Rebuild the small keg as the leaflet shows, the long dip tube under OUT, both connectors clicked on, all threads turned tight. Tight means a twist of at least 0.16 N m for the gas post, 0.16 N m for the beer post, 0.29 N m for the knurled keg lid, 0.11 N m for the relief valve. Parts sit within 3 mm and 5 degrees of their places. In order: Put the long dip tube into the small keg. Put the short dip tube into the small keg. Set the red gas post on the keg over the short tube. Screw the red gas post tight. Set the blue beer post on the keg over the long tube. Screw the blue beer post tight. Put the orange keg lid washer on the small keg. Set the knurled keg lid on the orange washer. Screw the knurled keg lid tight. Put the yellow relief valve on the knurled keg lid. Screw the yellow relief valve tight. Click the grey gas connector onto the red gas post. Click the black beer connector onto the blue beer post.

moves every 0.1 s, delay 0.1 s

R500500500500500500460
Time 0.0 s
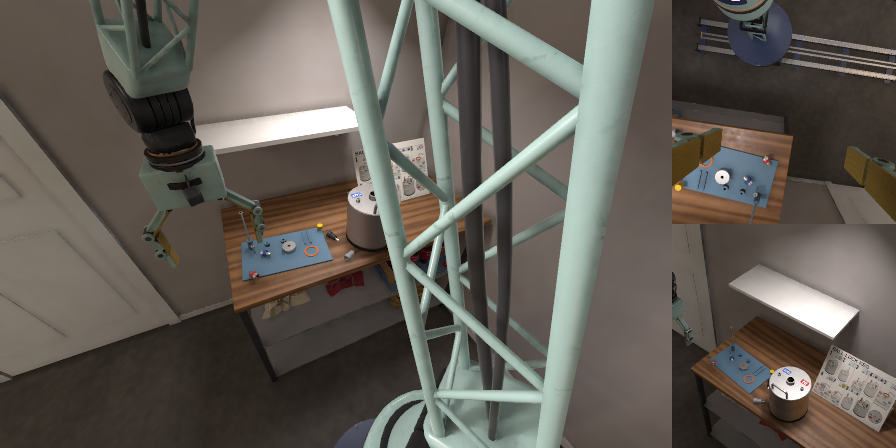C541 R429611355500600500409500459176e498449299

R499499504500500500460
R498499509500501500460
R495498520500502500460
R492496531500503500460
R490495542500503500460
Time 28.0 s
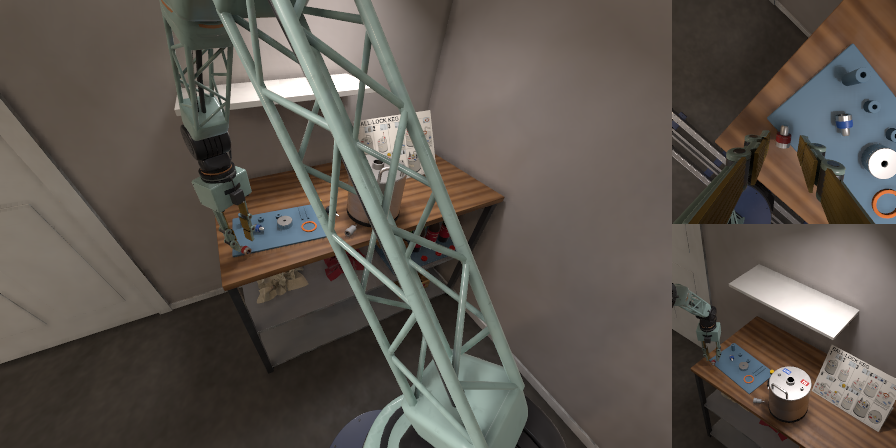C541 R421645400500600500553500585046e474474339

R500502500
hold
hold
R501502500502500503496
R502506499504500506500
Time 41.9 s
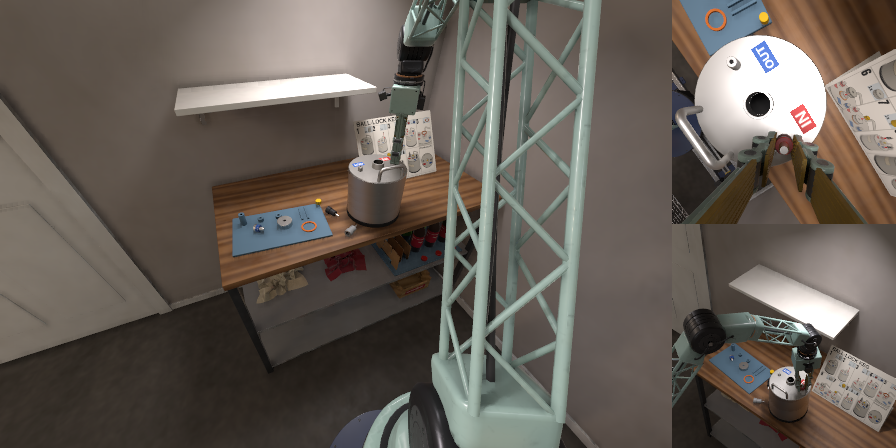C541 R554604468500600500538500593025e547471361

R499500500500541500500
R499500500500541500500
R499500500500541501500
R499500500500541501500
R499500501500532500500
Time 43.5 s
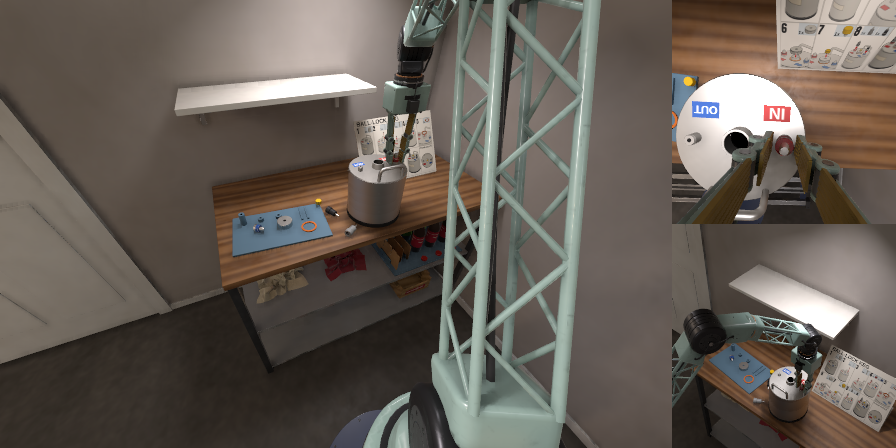C541 R553605468500600500593500536036e547471361

R500500500500460500500
R500500500500460500500
R500500500500460500500
R500500500500460500500
R500500500500460500500
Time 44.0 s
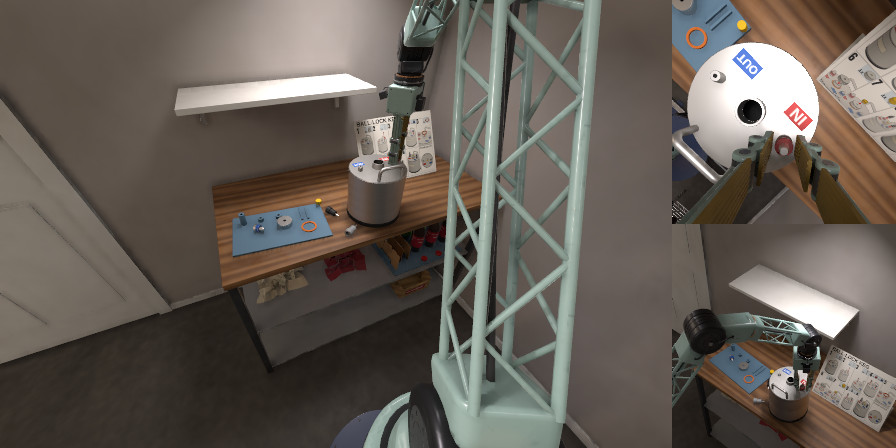C541 R553605468500600500536500593036e547471361

R500500500500460500500
R500500500500460500500
R500500500500460500500
R500500500500460500500
R500500500500460500500
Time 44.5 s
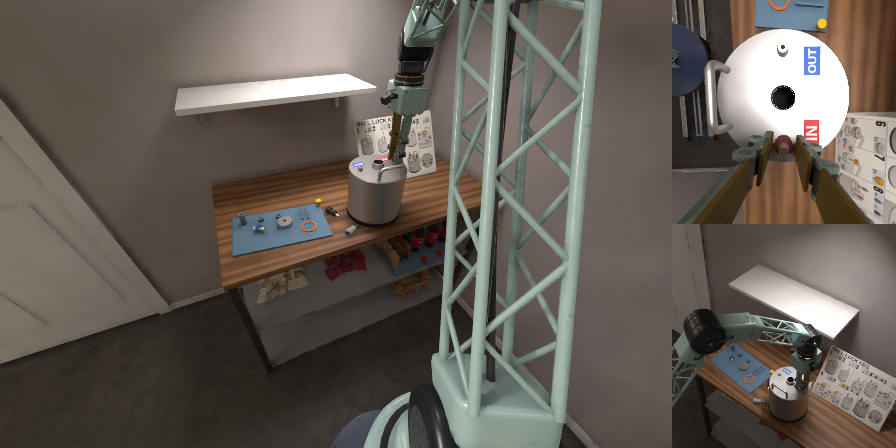C541 R553605468500600500462500593036e547471361

R500500500500460500500
R500500500500461500500
R500500500500461500500
R500500500500460500500
R500500500500460500500
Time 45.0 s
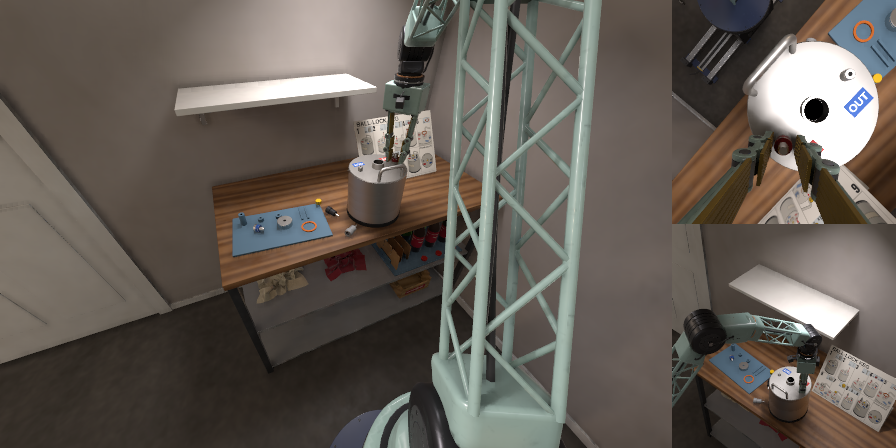C541 R553605468499600500413500549036e547471361

R500500500500460500500
R500500500500460500500
R500500500500460500500
R500500500500460500500
R500500500500460500500
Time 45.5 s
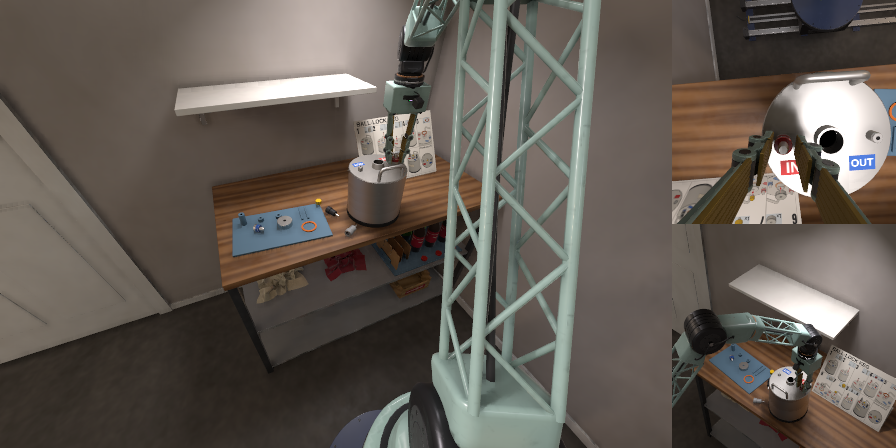C541 R553605468499600500403499475036e547471361

R500500500500461500500
R500500500500461500500
R500500500500460500500
R500500500501460500500
R500500500501460500500
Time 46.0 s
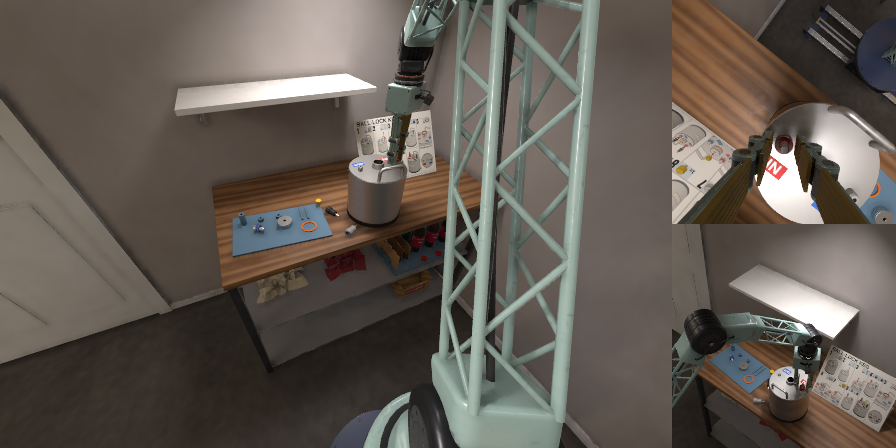C541 R553605468500600499446499416036e547472361

R500500499500460500500
R500500500500460500500
R500500500500461500500
R500500500500461500500
R500500500500460500500
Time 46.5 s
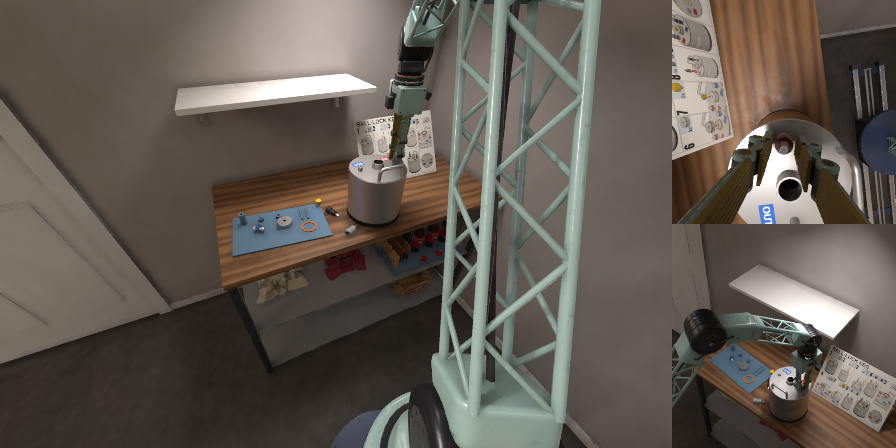C541 R553605468500600500519500402036e547471361

R500500500500460500500
R500500500500460500500
R500500500500464500487
R500500500500479500500
R500500500500493500500
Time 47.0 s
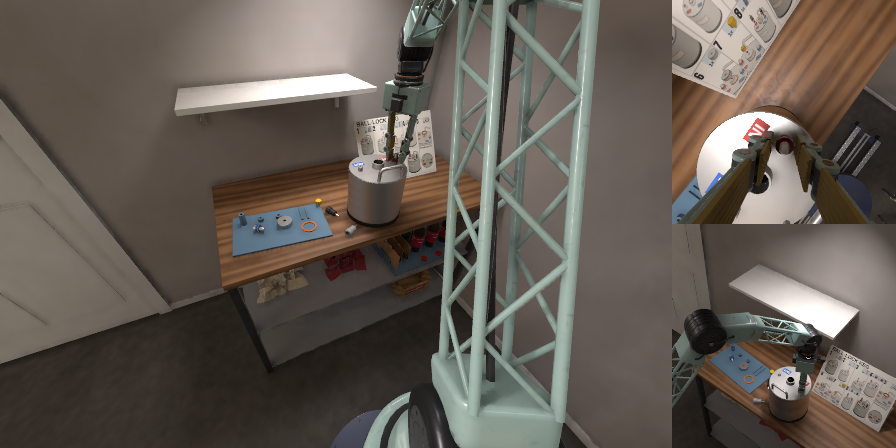C541 R553605468500600500580500440036e547471361

hold
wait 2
R499500500500500500496
hold
hold
R500500500500517501500
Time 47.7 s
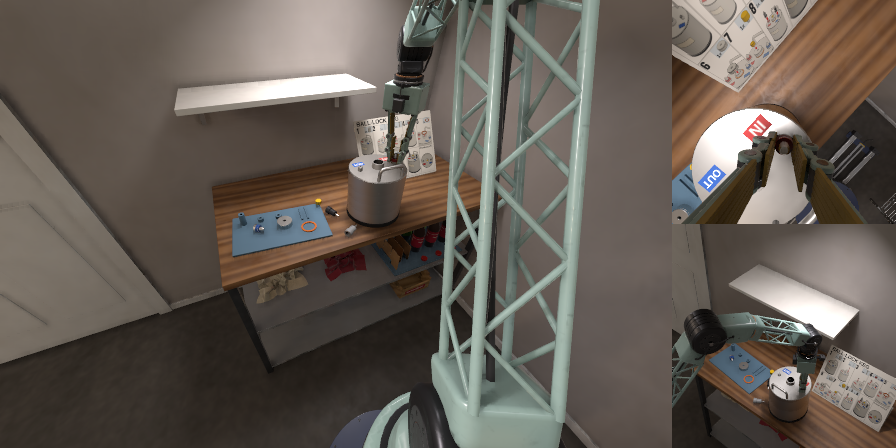C541 R553605468500600499583500445025e547472361

R500500500500534500500
R499500500500541500500
R499500500500540500500
R499500500500540500500
R499500500500540500500
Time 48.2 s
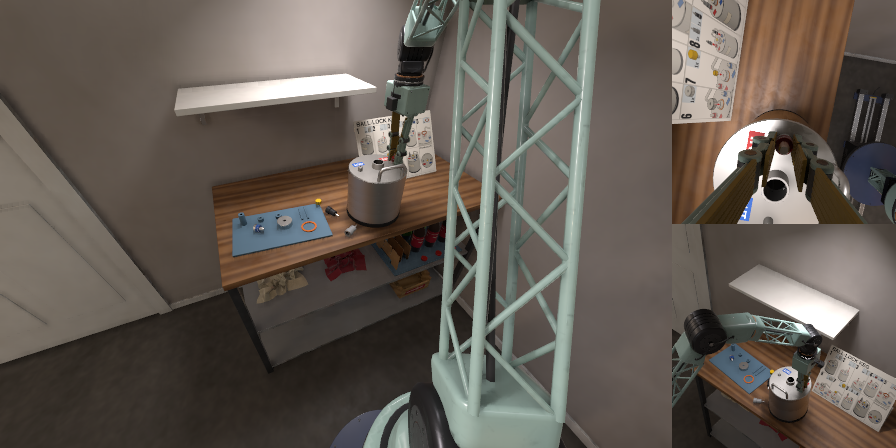C541 R553605468500600500535500406025e547471361

R499500500500540500500
R500500500500540500500
R500499500500540500500
R499499500500540500500
R499499500500540500500
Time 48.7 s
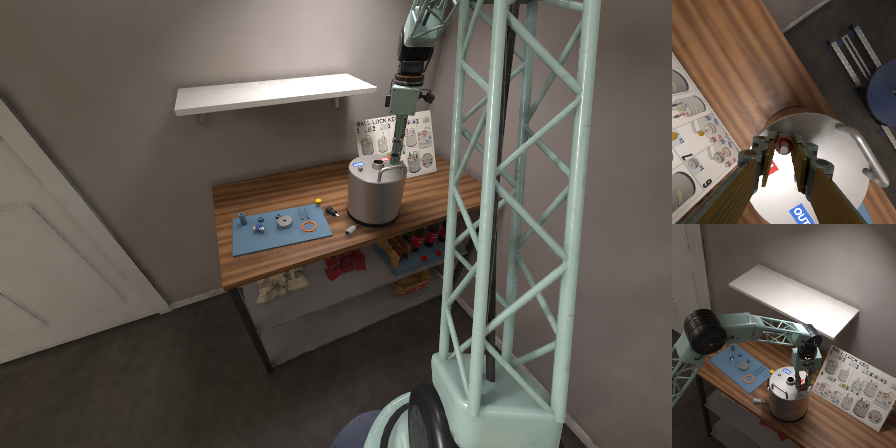C541 R554605468500600500461500408025e547471361

R499499500500540500500
R500499500500540500500
R499499500500540500500
R499499500500540500500
R499499500500540500500
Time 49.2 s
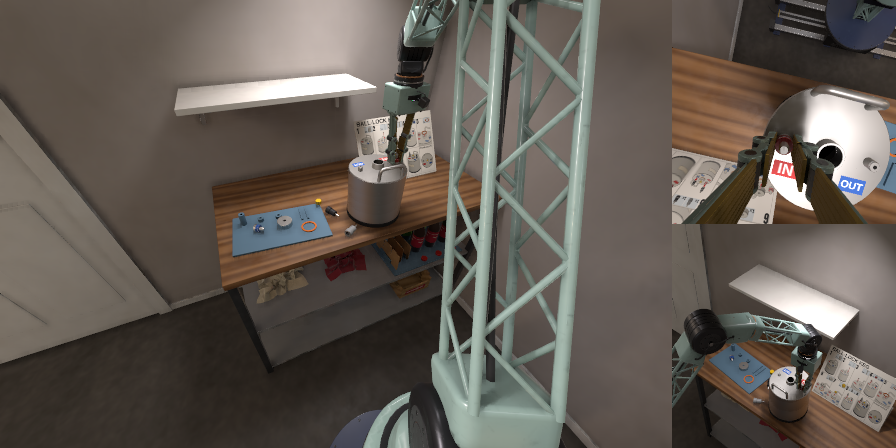C541 R553605468500600500409500459025e547471361

R499499500500540500500
R499499500500540500500
R499499500500540500500
R499499500500539500500
R499499500500539500500
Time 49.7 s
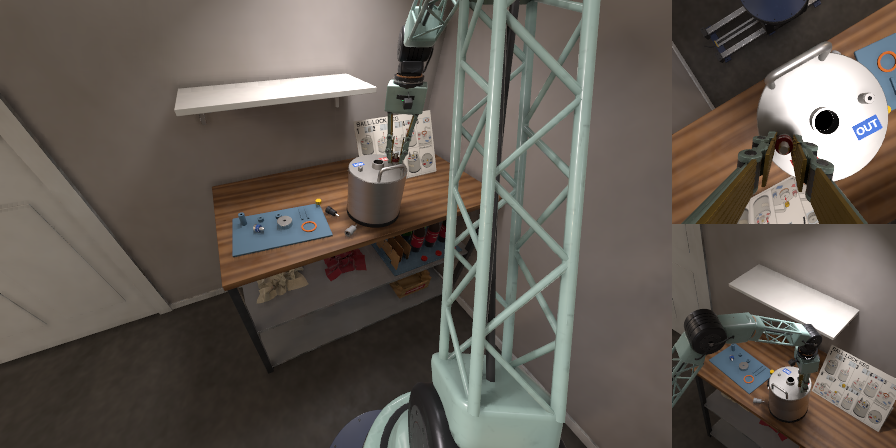C541 R554605468500600500406500533025e547471361

R499499500500540500500
R499499500500540500500
R499499500500540500500
R499499500500540500500
R499499500500540500500
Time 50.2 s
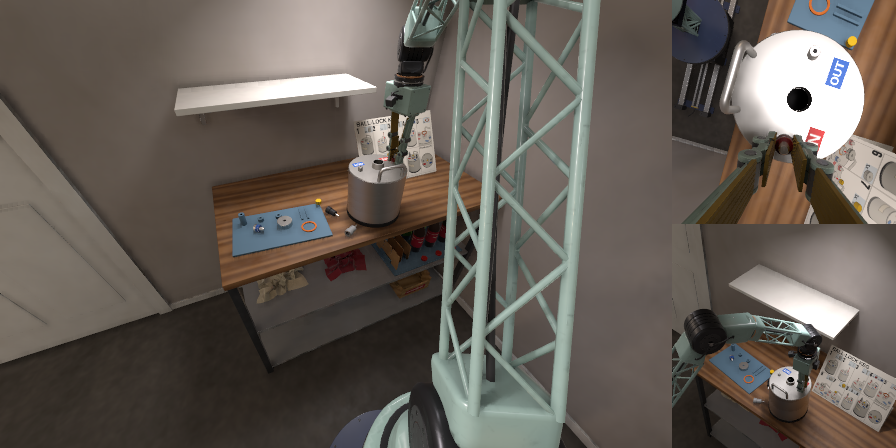C541 R554605468500600500454500589025e547471361

R499499500500540500500
R499499500500540500500
R499499500500540500500
R499499500500540500500
R499499500500540500500
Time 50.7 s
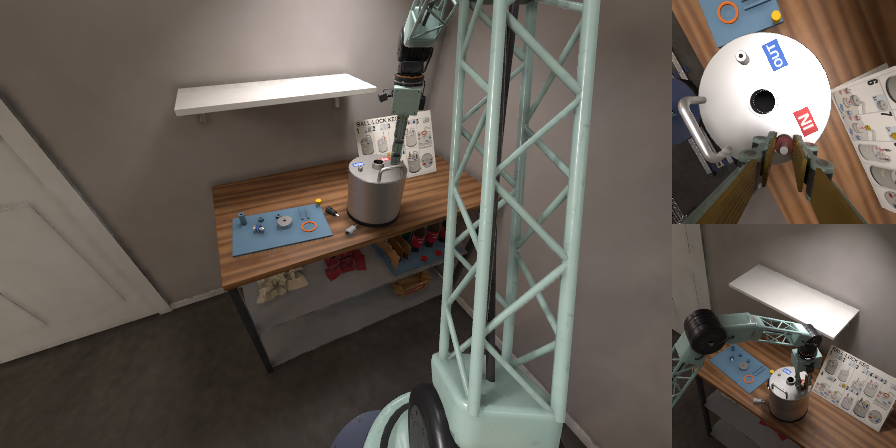C541 R554605468500600500535500594025e547471361

R499499500500540500500
R499499500500540500500
R499499500500540500500
R499499500500539500500
R499499500500539500500
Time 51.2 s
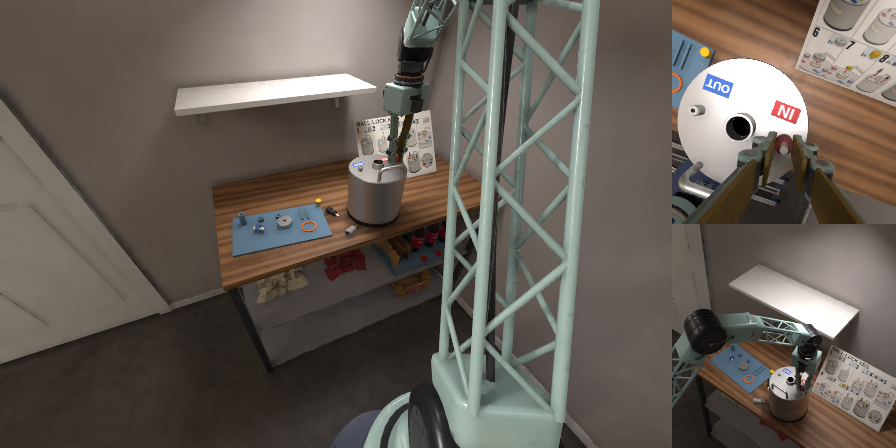C541 R554605468500600500586500551025e547472361

R499499500500529500500
R499499500500514500510
R499500500
hold
hold
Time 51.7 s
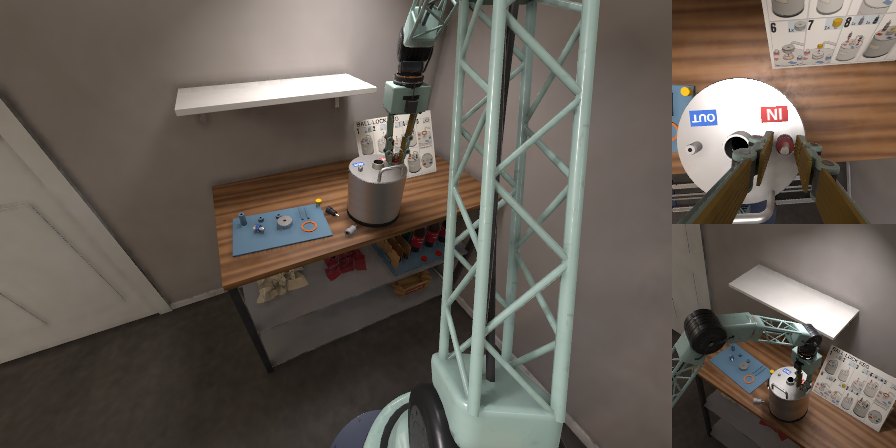C541 R553605468500600500598500519035e547472361

hold
R500500500500489500500
R500500500500473500500
R500500500500463501500
R500500500500460501500
R500500500500460500500
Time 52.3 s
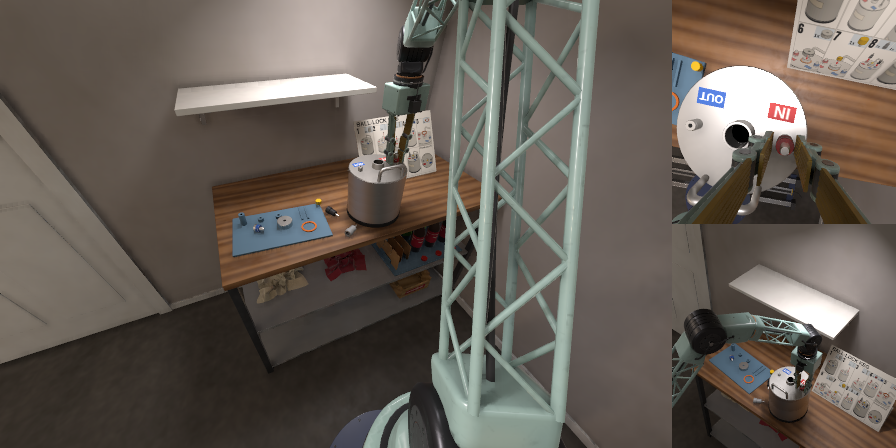C541 R553605468500600500586500551035e547472361

R500500500501460500500
R500500500501460500500
R501499500500460500500
R500500501500460500500
R500500501500460500500
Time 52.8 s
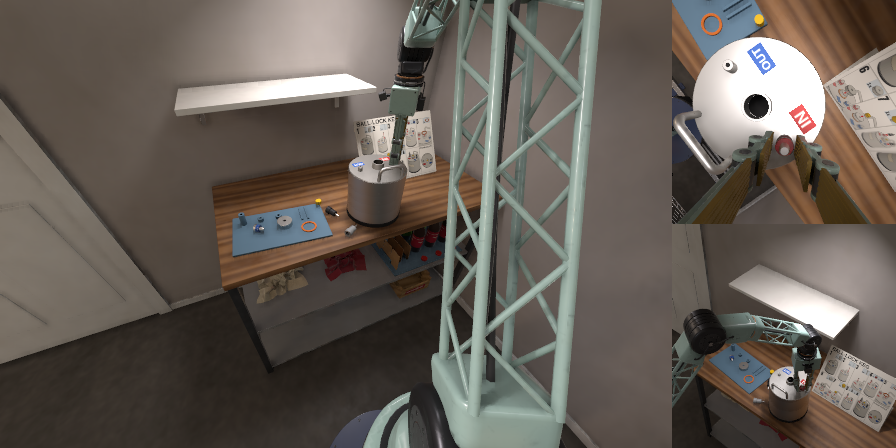C541 R553605468500600500520500598035e547471361

R500500500500460500500
R500500500500460500500
R500500500500460500500
R500500500500461500500
R500500500500460500500
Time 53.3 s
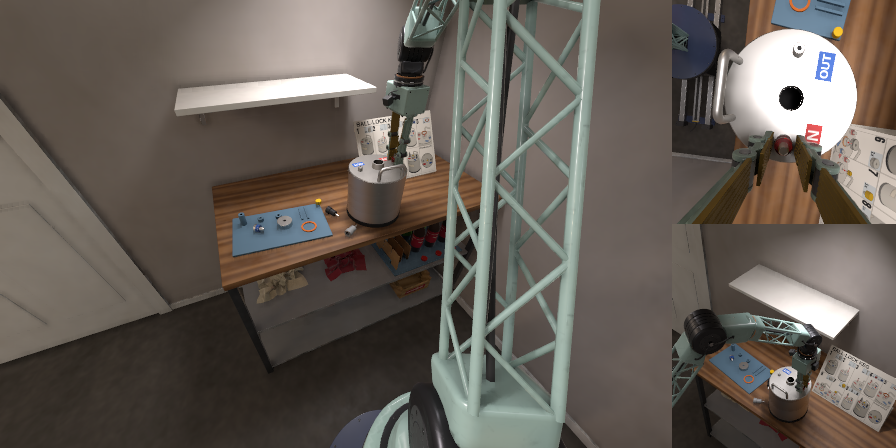C541 R553605468500600500454500589035e547471361

R500500500500460500500
R500500500500460500500
R500500500500460500500
R500500500500461500500
R500500500500461500500
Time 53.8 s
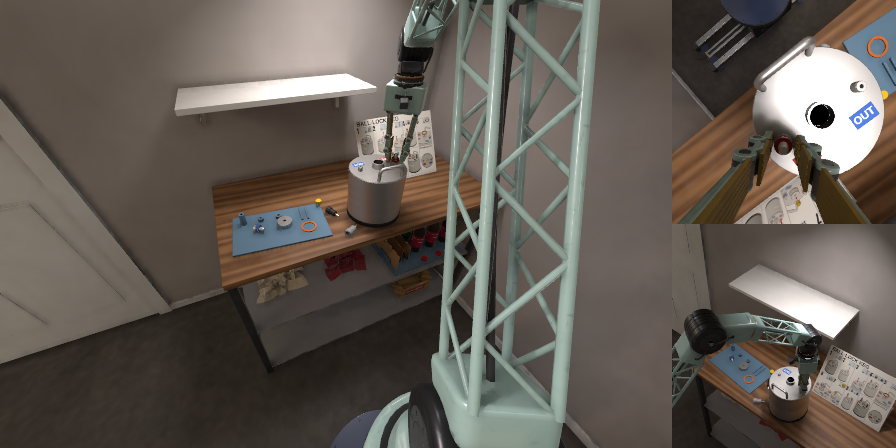C541 R553605468500600500406500533035e547471361

R500500500500460500500
R500500500500460500500
R500500500500460500500
R500500500500460500500
R500500500500460500500
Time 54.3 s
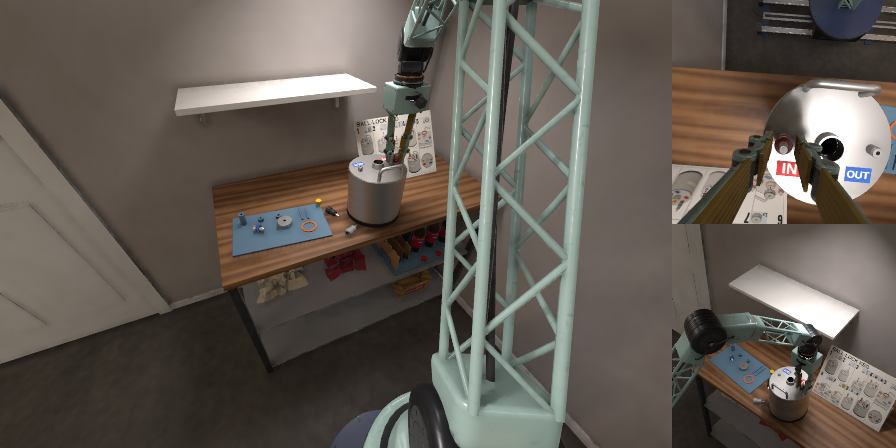C541 R553605468500600500408500460035e547472361

R500500500500460500500
R500500500500461500500
R500500500500460500500
R500500500500460500500
R500500500500460500500
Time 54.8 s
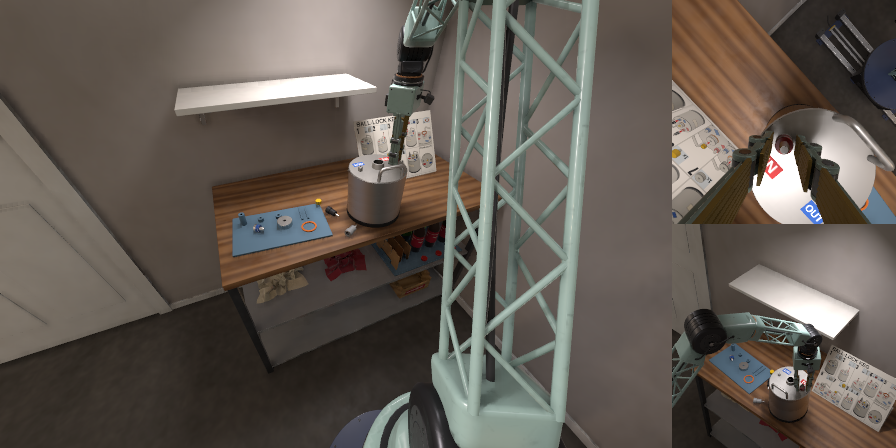C541 R553605468500600500461500408035e547472361

R500500500500460501500
R500500500500460501500
R500500499501460500500
R500500499501460500500
R500500500500461500500
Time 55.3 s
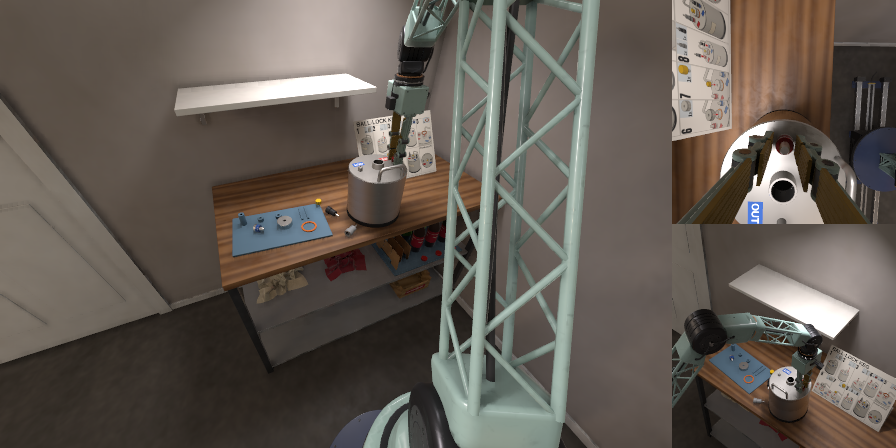C541 R553605468500600500535500406035e547471361

R500500501500461500500
R500500500500465500487
R500499500500480500500
R500500501500494500500
hold
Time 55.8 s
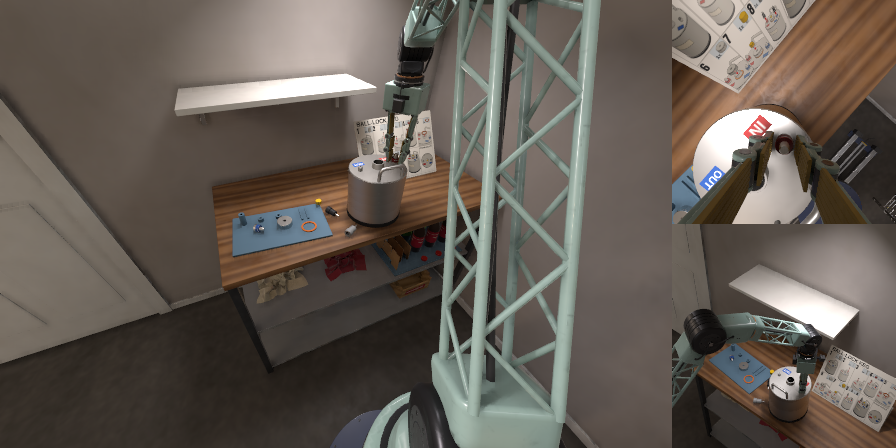C541 R553605468500600500583500444031e547471361

hold
hold
R499500500500501500496
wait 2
R499500500500517500500
R499500500500534500500
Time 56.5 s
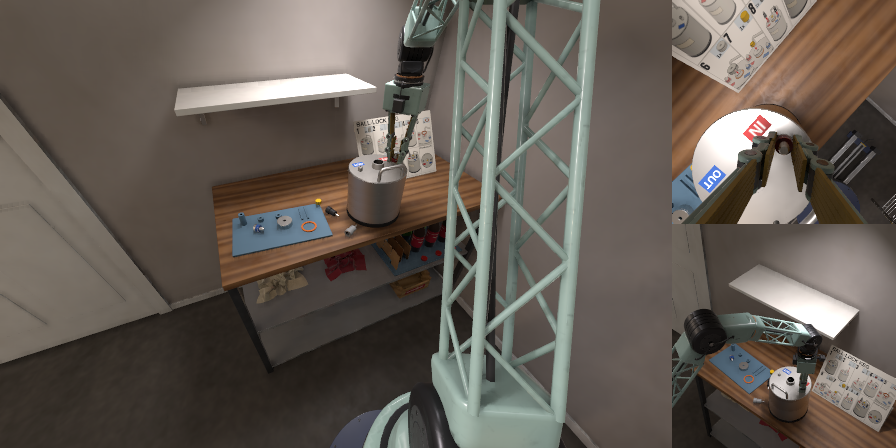C541 R554605468500600500582500442025e547472361

R499500500500540500500
R499500500500541500500
R499500500500541500500
R499500500500541500500
R499500500500541500500
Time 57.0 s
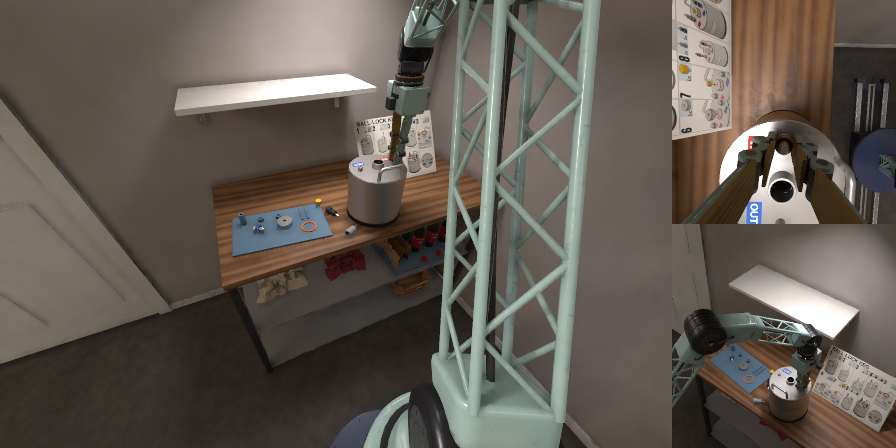C541 R554605468500600500521500402025e547471361

R499500500500541500500
R499500500500541500500
R499500500500541500500
R499500500500541500500
R499500500500540500500
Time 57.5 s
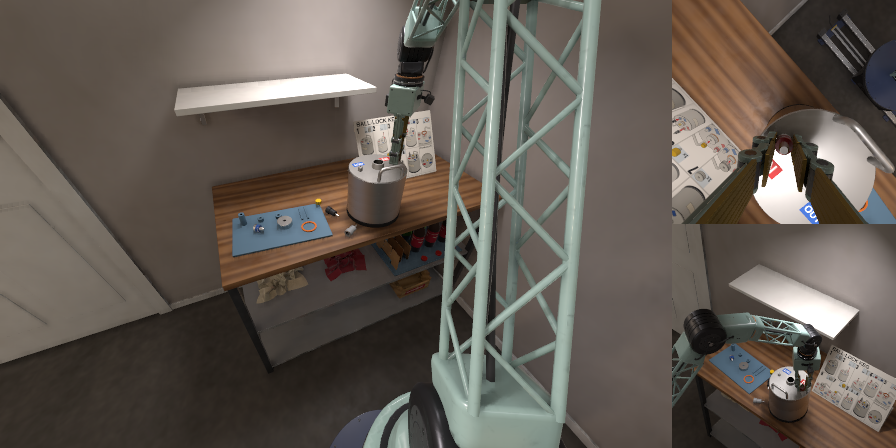C541 R554605468500600500448500414025e547471361

R499500500500541500500
R499500500500541500500
R499500500500541500500
R499500500500541500500
R499500500500541500500
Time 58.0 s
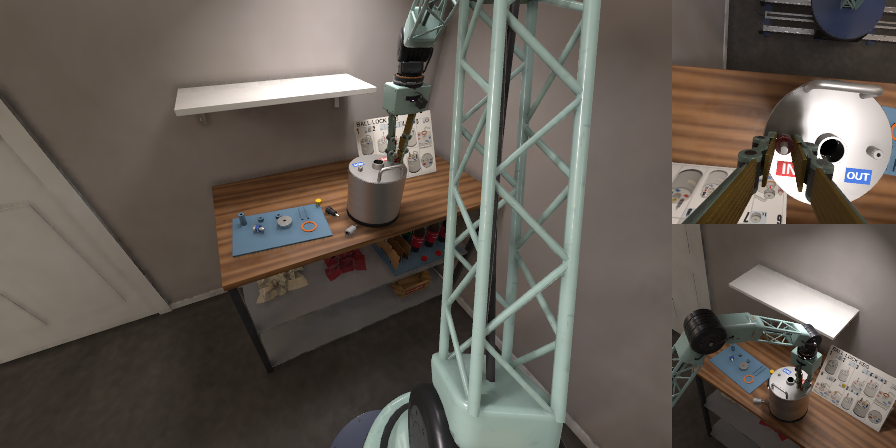C541 R554605468500600500404500473025e547471361

R499500500500541500500
R499500500500541501500
R499500500500541501500
R499500500500540500500
R499500500499540500500
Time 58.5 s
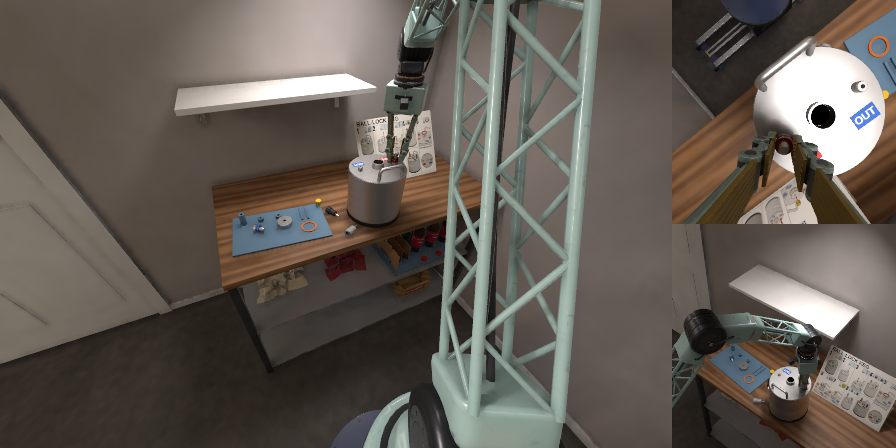C541 R554605468500600500411500547025e547471361

R499500500500541501500
R499500500500541501500
R499500500500541500500
R499499500500541500500
R499499500500541500500
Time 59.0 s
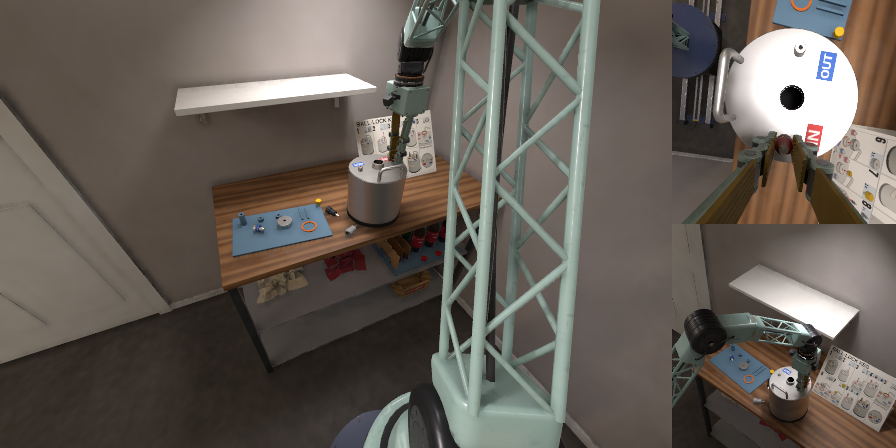C541 R554605468500600500474500597025e547471361

R499499500500541500500
R499499500500540500500
R499499500500540500500
R499499500500541501500
R499499500500541500500
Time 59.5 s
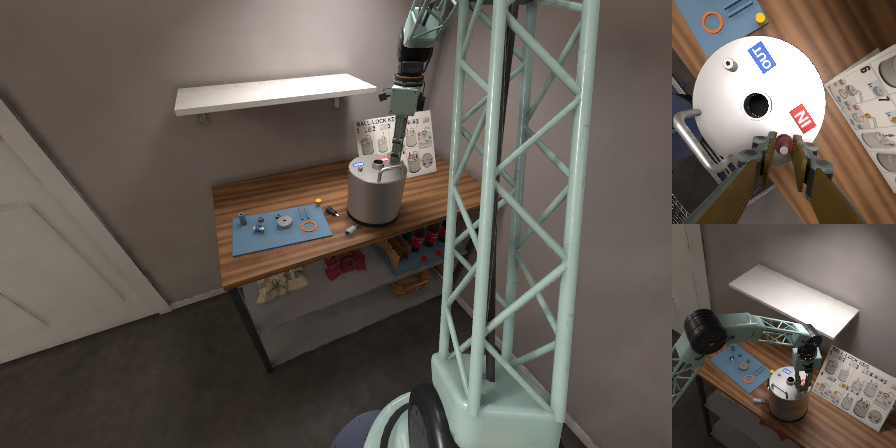C541 R554605468500600500548500588025e547471361

R499499500500541500500
R499499500500540500500
R499499500500540501500
R499499500500540500500
R499499500500530500500
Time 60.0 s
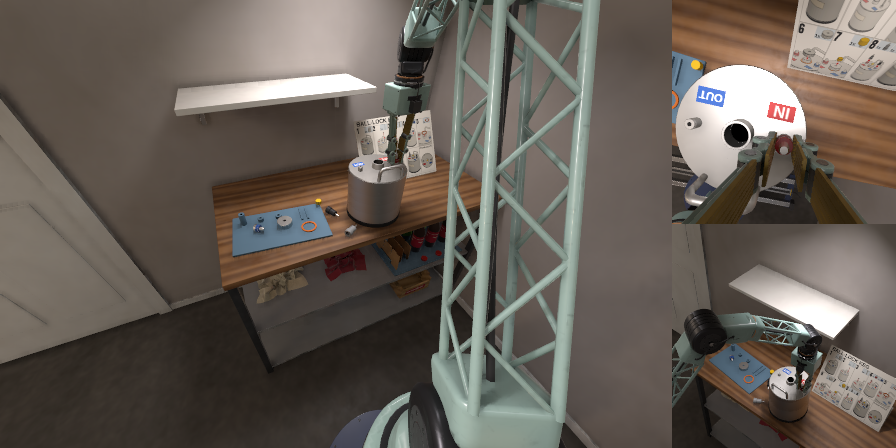C541 R554605468500600500592500538025e547472361

R499500500500514500510
hold
hold
hold
hold
R500500500500489500500
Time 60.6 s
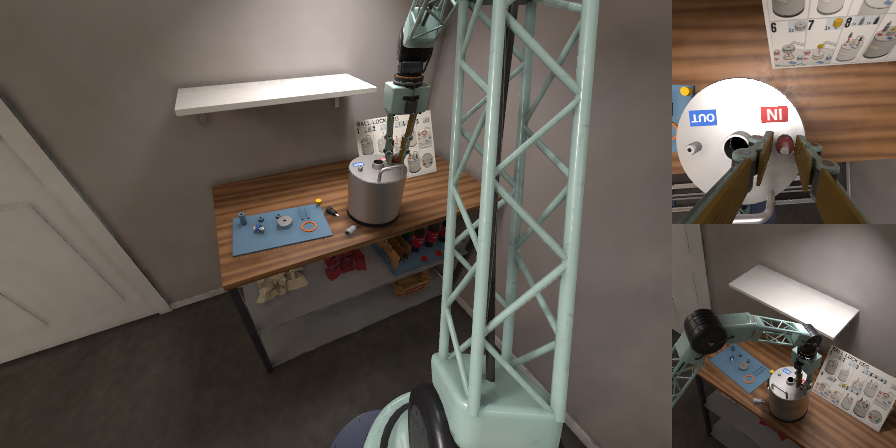C541 R553605468500600500598500519036e547472361

R500500500500473500500
R500500500500463501500
R500500500500460501500
R500500500500460500500
R500500500500460500500
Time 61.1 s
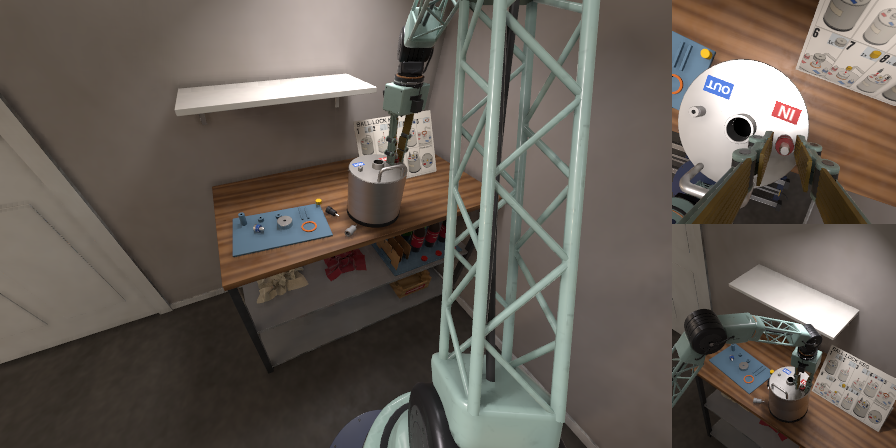C541 R553605468499600500577501563036e547472361

R500500500500460500500
R501501500500460500500
R500500500500460500500
R500500500500460500500
R500500500500461500500
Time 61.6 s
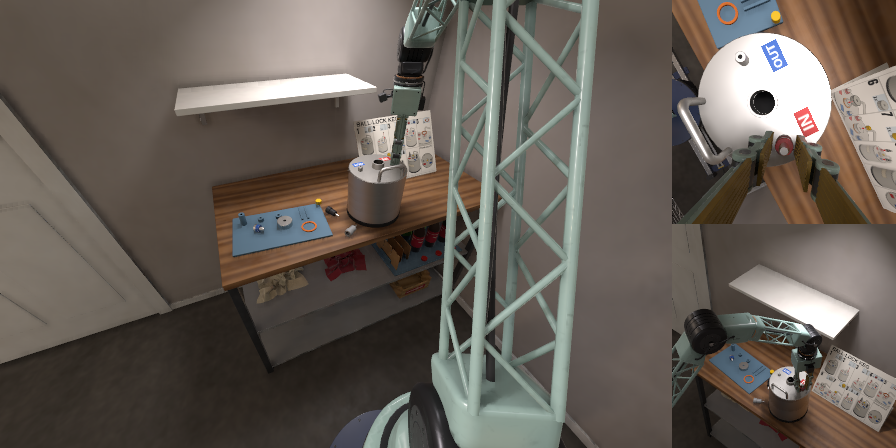C541 R553605468500600500513501599035e547472361

R500500500500460500500
R500500500500460501500
R500500500500460501500
R500500500500460500500
R500500500501460500500
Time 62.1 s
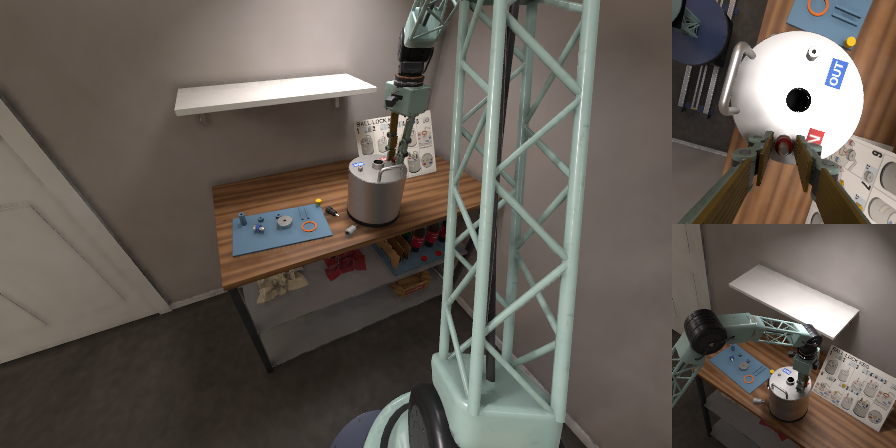C541 R553605468499600500441500581035e547472361

R500500500501461500500
R500500500500461500500
R500500500500460500500
R500500500500460500500
R500500500500460500500
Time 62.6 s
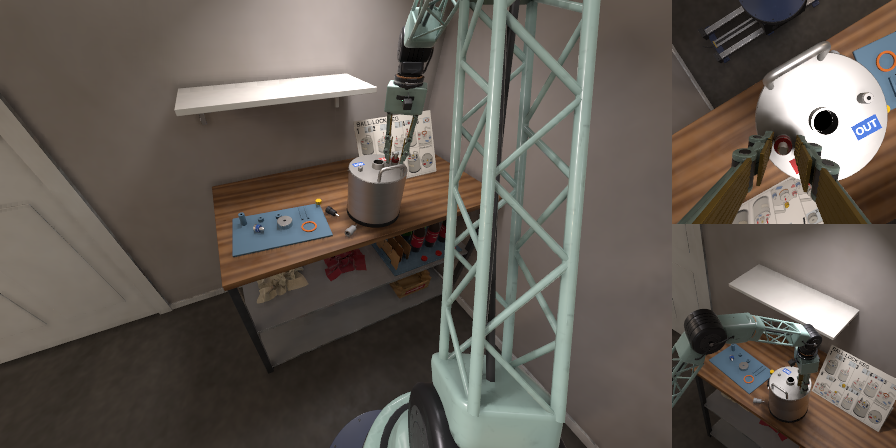C541 R553605468500600500402500519036e547471361

R500500501500460500500
R500500500500460500500
R500500500500460500500
R500500500500460500500
R500500500500460500500
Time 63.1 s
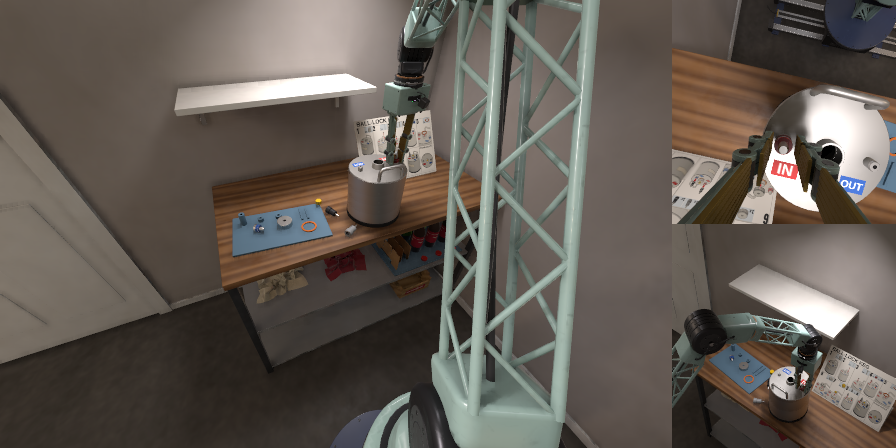C541 R553605468500600500420499440035e547472361

R500500500501461500500
R500500500501461500500
R500500500500460500500
R500500500500460500500
R500500500500460500500
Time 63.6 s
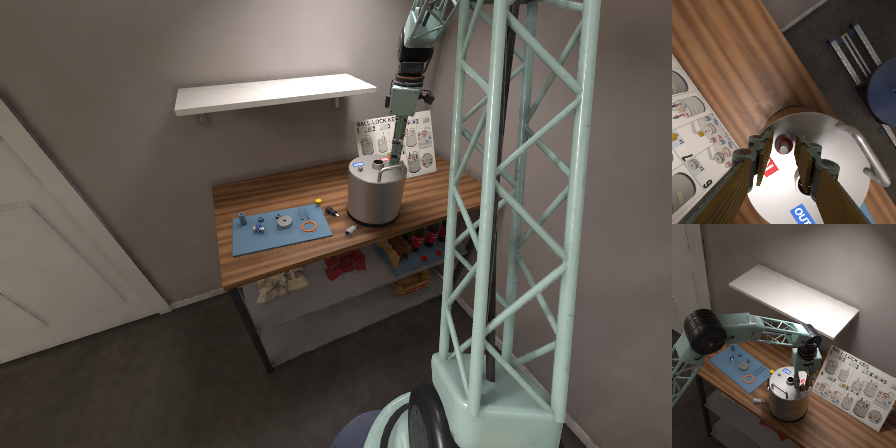C541 R553605468500600500475500403035e547472361

R500499499500460500500
R500500500500460500500
R500500500500460500500
R500500500500460500500
R500501500500460500500
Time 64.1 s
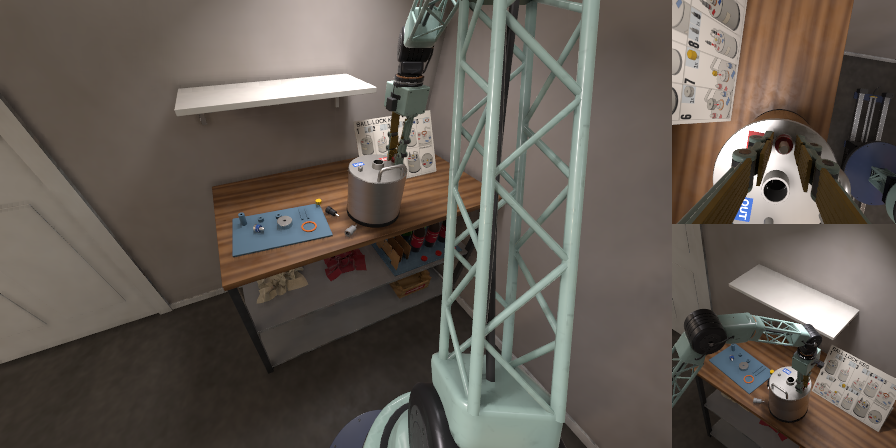C541 R553605468500600500548500412035e547472361

R500500500500465500483
R500500500500481500500
hold
R500500500500500500500
hold
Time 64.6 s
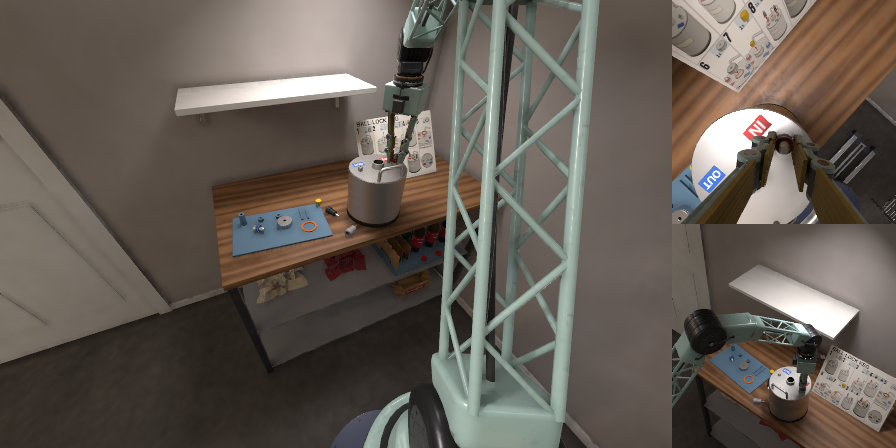C541 R553605468500600500583500444025e547472361

hold
hold
R500500501500500500490
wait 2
R500500501500517500500
R500500501500534500500
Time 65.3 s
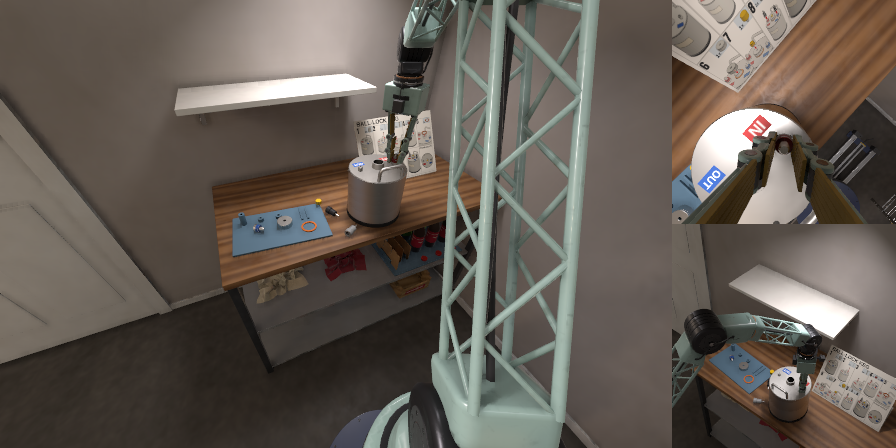C541 R554605468500600499582500442025e547472361

R500500501500540500500
R500500501500540500500
R500500500500541500500
R500500500500541500500
R500500500500541500500
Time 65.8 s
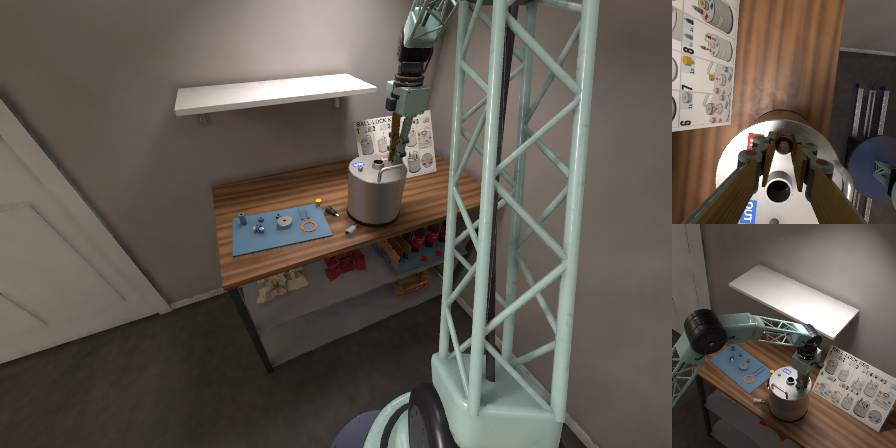C541 R553605468500600500528500404025e547472361

R500500500500540500500
R500500500500540500500
R500500500500540500500
R500500500500540500500
R500500500500540500500
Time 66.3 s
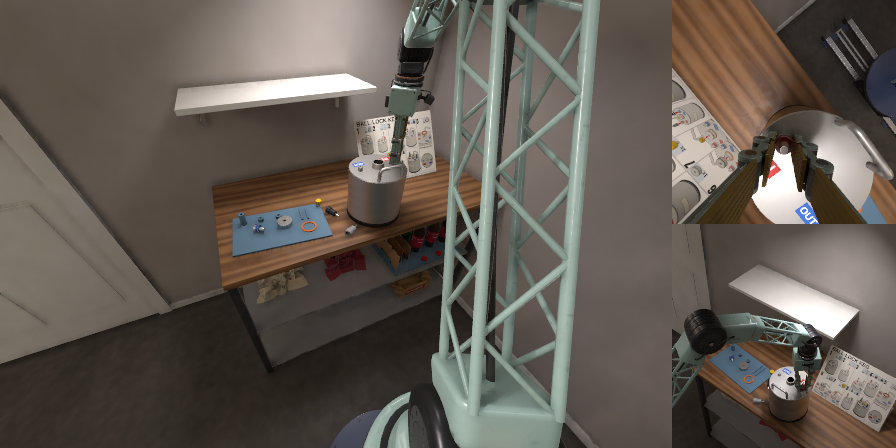C541 R553605468500600500454500411025e547472361

R500500500500540500500
R500500499500540500500
R500499499499540500500
R500499499499540500500
R499499499500540500500
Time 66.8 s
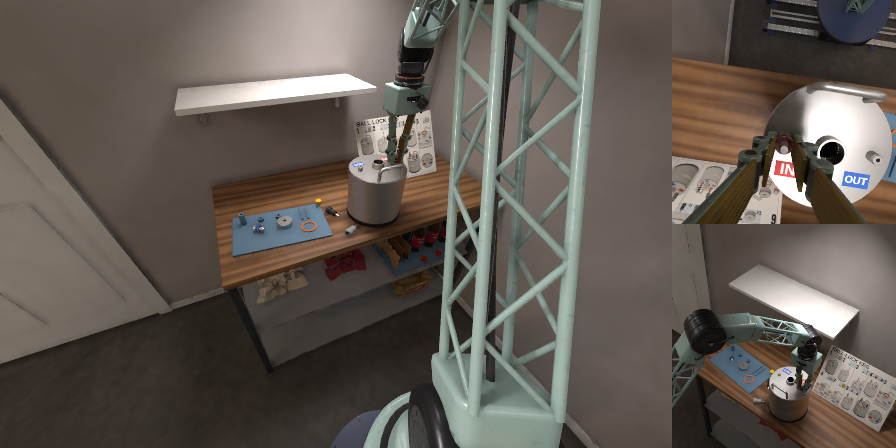C541 R554605468500600500406500467025e547472361

R499499499500540500500
R499499499499540500500
R499499499499540500500
R499499499500540500500
R499499499500540500500
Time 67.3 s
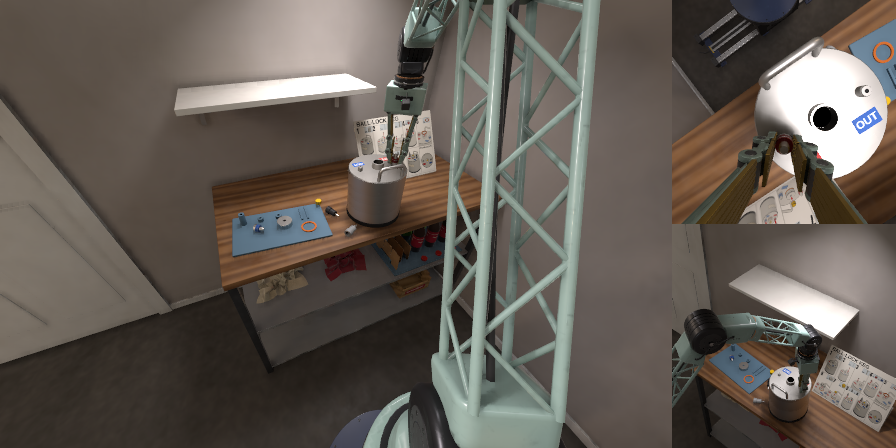C541 R554605468500600500409500541025e547472361

R499499499499540500500
R499499499499540501500
R499499500500540500500
R498499500500540500500
R498499500500540501500
